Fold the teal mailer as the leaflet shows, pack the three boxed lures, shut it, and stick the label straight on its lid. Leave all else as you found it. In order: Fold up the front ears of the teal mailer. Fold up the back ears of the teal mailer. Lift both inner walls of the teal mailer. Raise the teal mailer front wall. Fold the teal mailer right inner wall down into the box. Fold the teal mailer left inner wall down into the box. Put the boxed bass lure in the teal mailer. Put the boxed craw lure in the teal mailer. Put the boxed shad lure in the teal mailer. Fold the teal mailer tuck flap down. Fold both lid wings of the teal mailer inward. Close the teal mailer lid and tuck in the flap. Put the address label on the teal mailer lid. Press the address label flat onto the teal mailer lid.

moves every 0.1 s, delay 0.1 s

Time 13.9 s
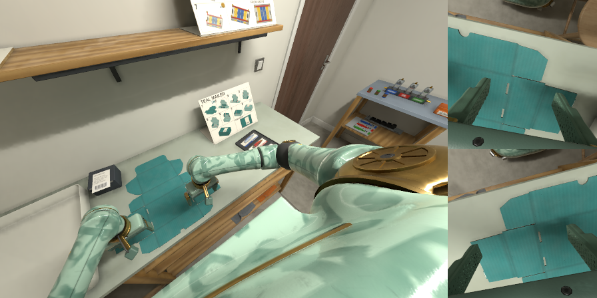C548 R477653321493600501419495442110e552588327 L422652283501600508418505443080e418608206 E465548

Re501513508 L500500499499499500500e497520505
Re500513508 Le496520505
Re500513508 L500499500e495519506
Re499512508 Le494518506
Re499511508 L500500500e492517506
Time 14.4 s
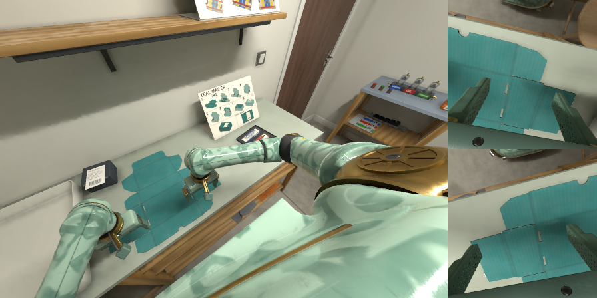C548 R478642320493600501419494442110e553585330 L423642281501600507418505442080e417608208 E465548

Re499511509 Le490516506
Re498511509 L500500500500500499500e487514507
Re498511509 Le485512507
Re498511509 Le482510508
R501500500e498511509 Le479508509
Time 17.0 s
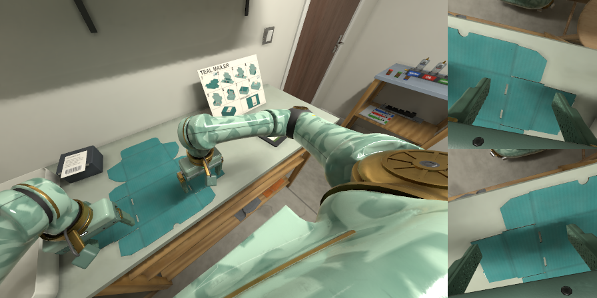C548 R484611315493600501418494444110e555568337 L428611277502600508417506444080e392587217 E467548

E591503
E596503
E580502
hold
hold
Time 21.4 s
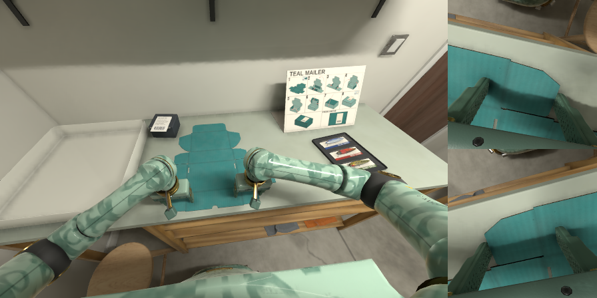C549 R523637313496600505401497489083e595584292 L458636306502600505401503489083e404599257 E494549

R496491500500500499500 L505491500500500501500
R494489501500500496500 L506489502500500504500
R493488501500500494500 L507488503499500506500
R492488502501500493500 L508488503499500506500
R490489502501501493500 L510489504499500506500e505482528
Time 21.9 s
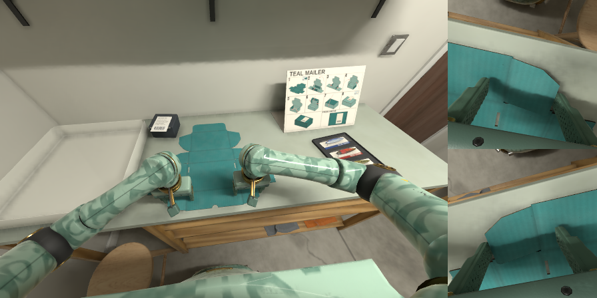C549 R522632314505600506401506489082e589579298 L459631307494600504401494489082e405594267 E494549

R490491502501501495500 L509492504499500505500e505482526
R493495502500500498500 L506495503500500502500e503488516
R497500502 L503500502e499496503
R503508502499499506500 L497507501500501494500e491506487
R508515501499499511500 L491514499501501489500e486516471
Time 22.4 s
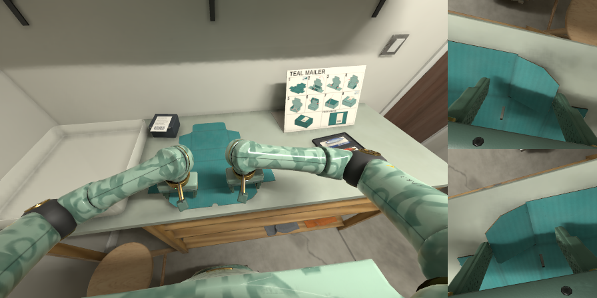C549 R520629315512599507401513490082e586577301 L461629309487599504402487488082e404588273 E494549

R508517500499500514500 L490517498501501487500e485521463
R506515500499500513500 L492516498501501488500
R502509500 L499509500502500492500
R497502500 L505502501
R494497500 L507497501
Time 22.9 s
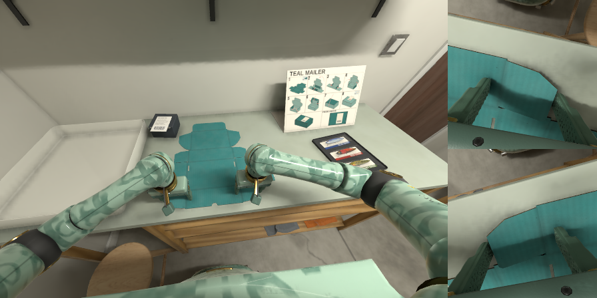C549 R523636316495600505401496489081e594583292 L458635308504600506401505489081e400595261 E494549

R495493499500500501500 L505493500
R494488498500499503500 L507487500500500498500
R492484498499499505500 L509484500500501496500
R489482498499500505500e497498503 L511483500500501495500
R487484498 L513484500
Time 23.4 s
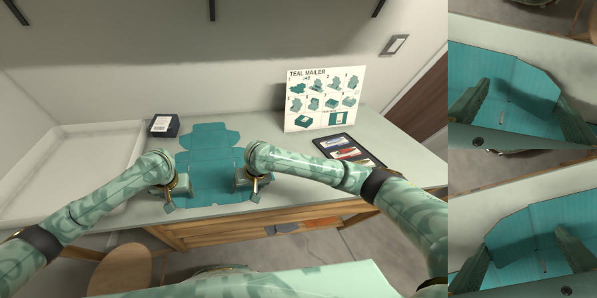C549 R521630315492600505401492489081e594581294 L460630309507600506401507490081e400592264 E494549

R488489498500500502500 L511489500500500498500
R491494498500500501479 L508494500500500499480
R494497498500500501500 L506497500
R495498499500500501460 L505499500500500498460
R495499499499500504470 L505499500500500495500
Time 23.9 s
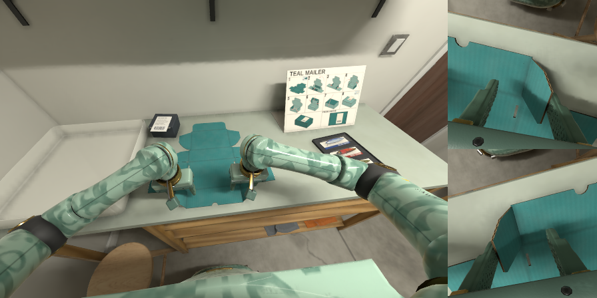C549 R516626315490599505401490489046e591581296 L465625309509599506401510490047e402591267 E494549

R494499499499499508481 L506499500501501492482
R489501499499499514500 L511501501501501487500e502516481
R484504498499499518510 L517503501502501482510
R481506498498499518500 L519506502502501482500
R481508498499499516505 L518509502502501485506
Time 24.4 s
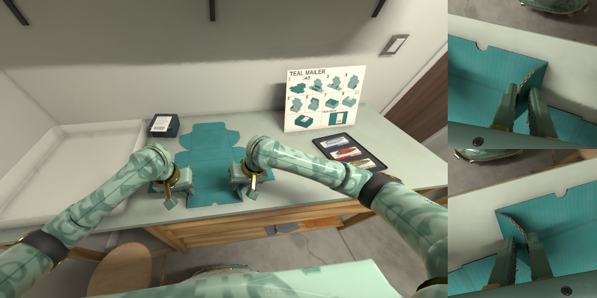C549 R510627314468595502406468488025e595587289 L471626310531595508406532492024e403599258 E494549

R484511498499500512500 L516511501502500489500
R489512498499500508500 L512511500501500492500
R493509498 L507508500
R498501499500500500500 L502502500500500500500
R506482500501501491500 L495483499499500509500
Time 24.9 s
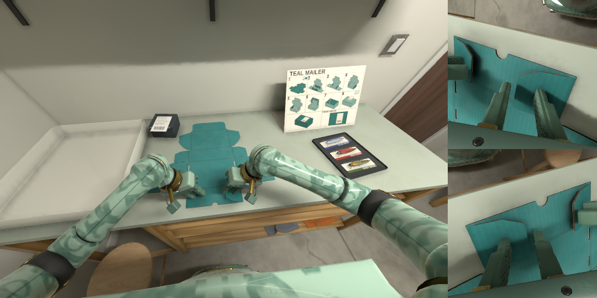C549 R504632313454589500412454488030e594592284 L477631310545589509411546493030e407603253 E494549

R514465502502501483500 L487465499498499517500
R516467506502500486500 L483466503499499514500e490473534
R516477511501500492500 L481477508499499508500e491480520
R520483523500501494500 L475484519499500506500
R524486538500501494540 L469487532499500506540
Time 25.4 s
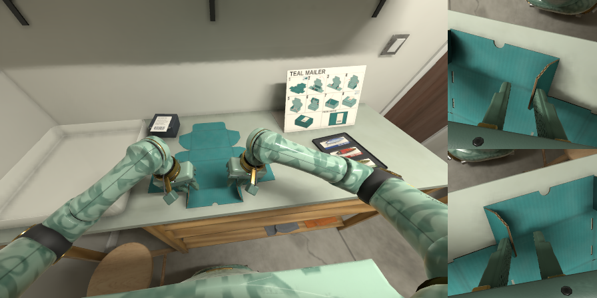C548 R512617319473596503404473488030e594579296 L468617314526596508404527491030e401591267 E494549

R523498551501500493540e495488511 L467498546499499507540e501485518
R519509559501500492533e484496511 L469510554500499508540e514493518
R513517562501500492500e473499514 L475518558500500508517e524497521
R508522562502501492500e465500515 L480522559500500508500e532496524
R504527556502501493500 L484528554500500508500
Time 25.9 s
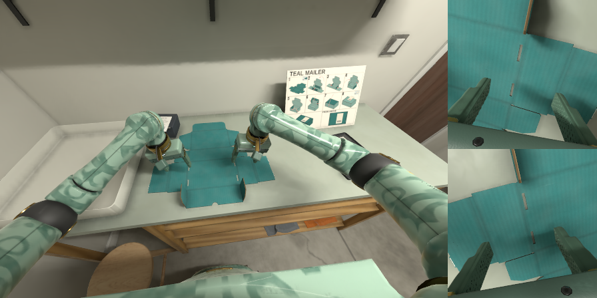C549 R520621346485599503402485488080e584576302 L454621339515599506402515490079e410586279 E494549

R503529548502500493500 L487530546501500508500
R503526531502500494500 L491526530501500506500
R501521515502500496500 L495521515502500504500
R500515505 L499515505502500503500
R500511501 L500511501
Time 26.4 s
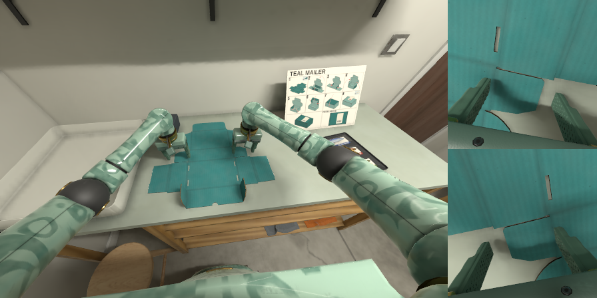C549 R522635364494600504401495488080e570576305 L448635356505600505401506490079e421584285 E494549

hold
R499502500
hold
hold
R495500501 L506502501
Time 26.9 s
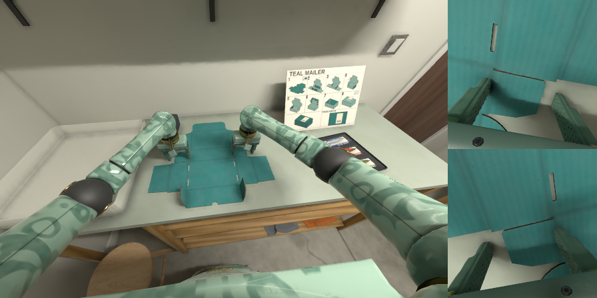C548 R522637365495600505401496489080e569577306 L448636357503600506401504490079e421584286 E494549

R490499502 L511500503500499499500
R487499502 L514500503
R489499500 L514500502
R493499499 L510500500
R496499499
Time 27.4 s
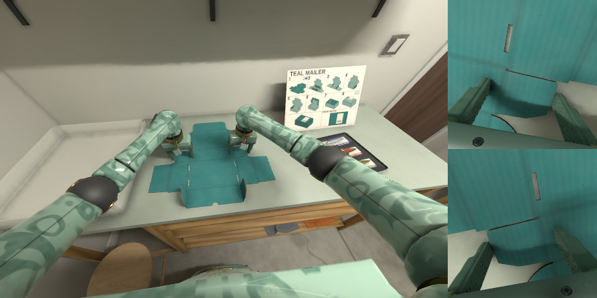C549 R518636365495600505401496489082e565576306 L453636358503600505401504488081e425583287 E494549

hold
hold
R496497499 L504497500
R496494499500500501500 L504495500
R495491498500500498500 L505491500500500501500
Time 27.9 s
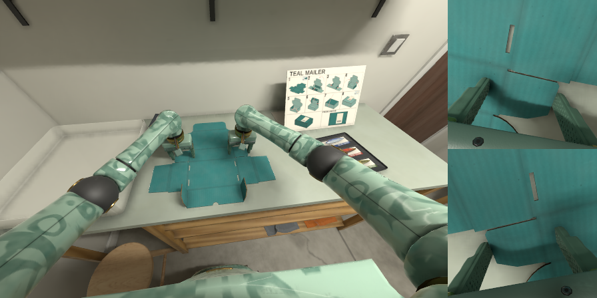C549 R518635365496600505401497489082e565576306 L453635358503600505401503489081e425583287 E494549

R494489498501500496500 L506488500500500504500
R493488498501500494500 L507487500500500507500
R491488498501500493500 L509488500499500508500
R490489498500500493500 L510490500499500507500
R491491499500500494500 L509492501500500505500
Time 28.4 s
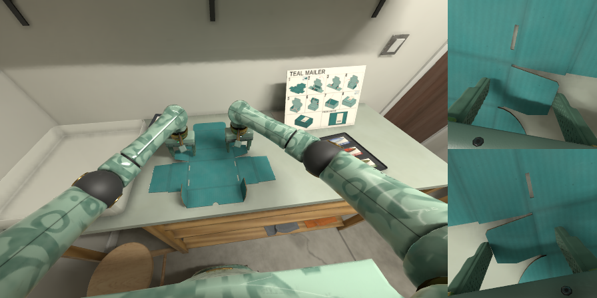C549 R516630365508599507401509489081e559572308 L454629358490599504401491488081e430579291 E494549

L507496500500500502500
R497500499 L504500500500500499500
R504508499500500506500 L497507499501500494500
R510515500499500511500 L492514498501501489500
R512518501499500513500 L490518498501501487500
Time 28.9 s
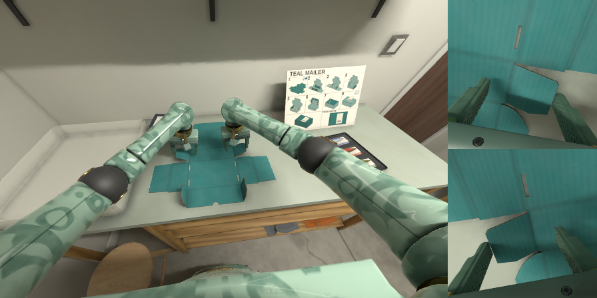C549 R516630365508599507401509489081e562573308 L454630358491599504401491488080e428580289 E494549

R510516500499499512500 L492516499502501488500
R502509499499500507500 L499509499501500493500
R494502499 L505501500
R492496499 L507496500
R494493499 L504493500
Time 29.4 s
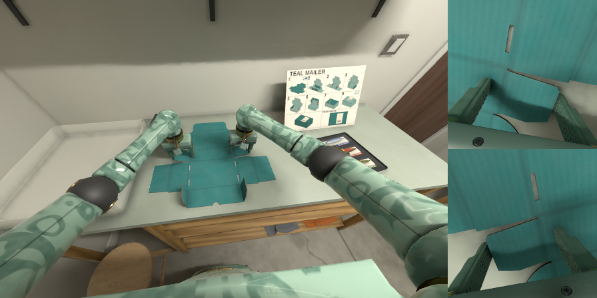C549 R517636365495600505401496489081e565576306 L453635358504600505401505489080e425583287 E494549

R493488498500499503500 L506488500500500498500
R492484498500499505500 L508484500501500496500
R490482498500500504500 L511483500501501496500
R488483498499500503500 L512484500500501497500
R489488498 L511488501500500498500
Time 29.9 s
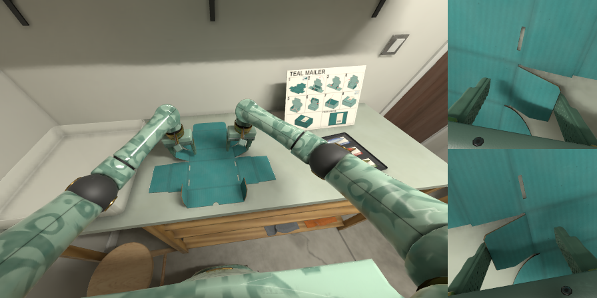C549 R513627365490599504401491488080e566574307 L457627358508599506401509490080e425581288 E494549

R493494498500500501480 L508493501500500499480
R495497499 L505497500500500499500
R496498500500500501460 L505498500500500499460
R496499499499499504460 L505499500500500496470
R494499499499499508460 L506500500501500492478
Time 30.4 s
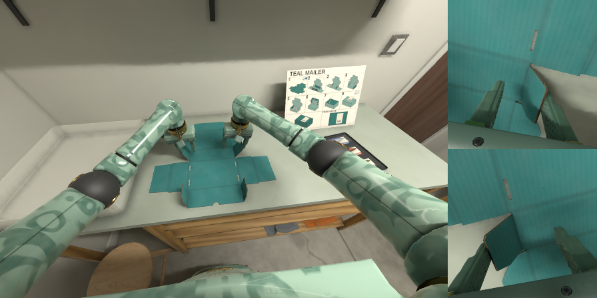C549 R511626364488599504401489488066e565573308 L460625358510599506401511489030e426581289 E494549

R489501498499499514463 L511501500502501486500
R483503497498499518484 L517503501502501482510
R481506498498499518500 L519506502502501482500
R481509498499500515506 L519509501502501485506
R484511498499500511500 L516511501501501489500
